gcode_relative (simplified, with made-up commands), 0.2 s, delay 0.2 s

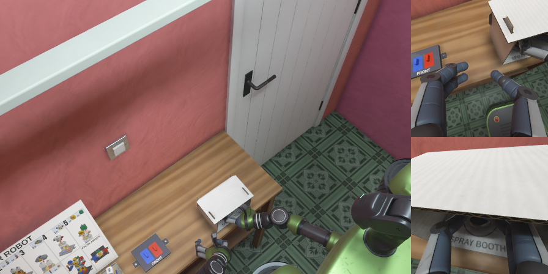R 519 -4 819, 90 20 -38, 22 -97 1, 14, tips 0 -16 146, 12 18 147, -12 11 146. L 429 157 878, 70 -10 -71, -30 -94 -17, 40, tips 0 29 145, 12 -28 147, -12 -28 146. Base. Camera 9 460 2400, 44 -32 -84, -59 -81 -1

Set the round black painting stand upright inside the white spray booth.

T1 G91 G1 X0.0 Y0.0 Z0.0 A0.0 B0.0 C0.0 S36.0
T1 M100 (thumb) 0.0 -8.1 0.0
T1 M100 (index) 0.0 6.9 -0.1
T1 M100 (middle) 0.0 11.0 -0.3
T2 G91 G1 X0.0 Y0.0 Z0.0 A0.0 B0.0 C0.0 S40.7
